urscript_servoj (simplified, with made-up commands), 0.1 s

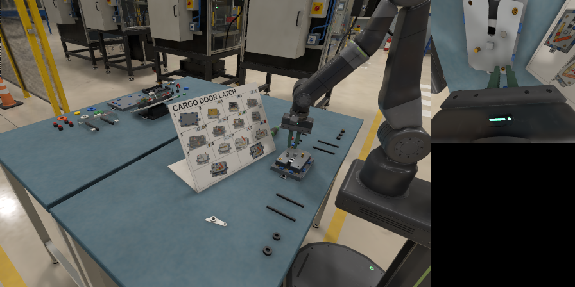R joints -19 25 117 0 38 -85, 384 42 60, 0 0 -100, 97 24 0, 14. Torso joints 487. Base. Camera 141 887 553, 51 -69 -52, -80 -60 2
servoj([-0.3289, 0.4384, 2.0384, 0.0054, 0.6671, -1.4908])
rq_move(224)
set_torso([0.487])
set_base([0.000, 0.000, 0.0000])

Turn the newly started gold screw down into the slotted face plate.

servoj([-0.3330, 0.4382, 2.0394, -0.0040, 0.6642, -1.9565])
